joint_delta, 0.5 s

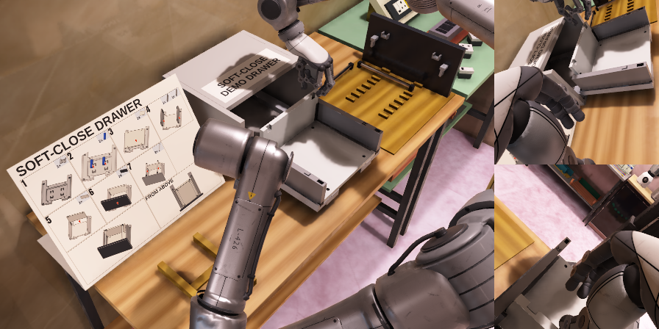R joints 92 39 -111 49 -50 106 9, 642 -220 201, -2 3 -100, -99 -17 2, 29, tips 15 28 134, 26 73 135, 7 73 135, -11 44 71. L joints 32 46 -10 139 73 -97 12, 503 195 263, 0 -1 -100, -56 83 -1, 46, tips 13 -20 134, 25 -82 136, 6 -82 135, -11 -82 131. Torso joints 779. Base. Camera 66 668 976, 47 -52 -71, -74 -67 0

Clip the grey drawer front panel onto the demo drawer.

R531645461663346465297501t500500500i500500500m500500500r500500500 L501500500500500499501500t500500500i500500500r500500500 B500500500
